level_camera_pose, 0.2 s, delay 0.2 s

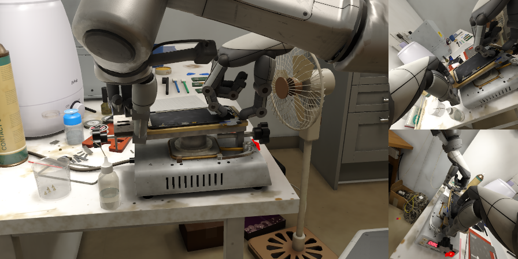R 54 215 587, -20 98 -1, -98 -20 -7, 9, tips 17 32 123, 18 67 124, 7 47 80, -11 43 71. L -83 222 549, -4 98 20, 19 21 -96, 4, tips 17 -35 122, 19 -64 122, 7 -47 80, -11 -44 71. Camera 325, -1 38 93, 100 2 0
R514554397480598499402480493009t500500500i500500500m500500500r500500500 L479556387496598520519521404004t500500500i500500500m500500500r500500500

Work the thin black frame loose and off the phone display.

R512554399481598497404480482000t502510497m500500499 L479558387497598519519520404008i498493505
